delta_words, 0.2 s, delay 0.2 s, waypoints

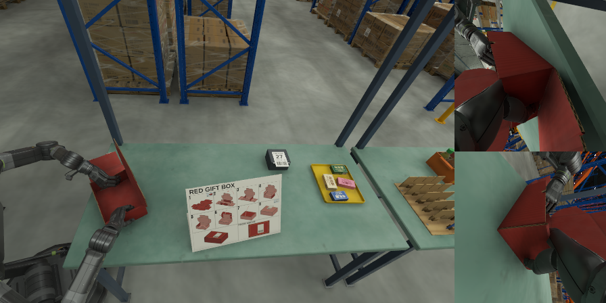R -353 985 501, 45 77 44, -56 -14 82, 7, tips 15 38 124, 21 59 123, 4 61 124, -12 62 122, -27 64 109. L -488 989 704, 57 66 50, -55 -15 82, 0, tips 15 -41 123, 21 -54 127, 3 -51 123, -12 -49 120, -27 -50 108. Base. Camera 1014, 7 71 70, 100 -9 0

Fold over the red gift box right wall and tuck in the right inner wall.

R right 1 down 21 away 2 tipaway 2 ccw 1 tipright 2 close 7t506540476i499487494m500492496r501494498l500497499 L right 1 down 12 away 3 tipleft 1 open 1t506463478i498527486m502508496r500502499l500500500 B500500500
